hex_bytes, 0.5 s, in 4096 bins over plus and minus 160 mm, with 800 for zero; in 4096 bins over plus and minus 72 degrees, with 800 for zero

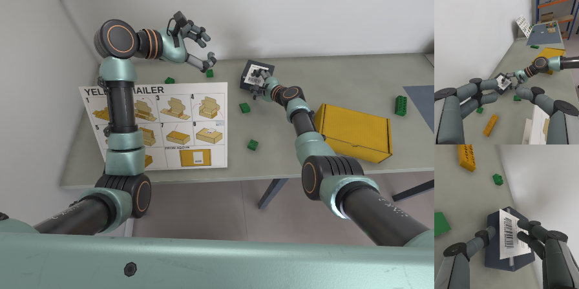R 152 629 655, -40 43 81, 21 -82 54, 36, tips 0 -27 145, 12 26 147, -12 26 147. L -18 362 498, 78 41 48, 38 30 -88, 27, tips 0 23 130, 12 -21 131, -12 -21 131. Base. Head 2 60. Camera 707, 0 87 50, 100 0 0

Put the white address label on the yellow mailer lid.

8108077F6800800800CC98008407FF8007BC7FF8007AF7FF800800800800800800CAD800800800800800800800800800800800800800800
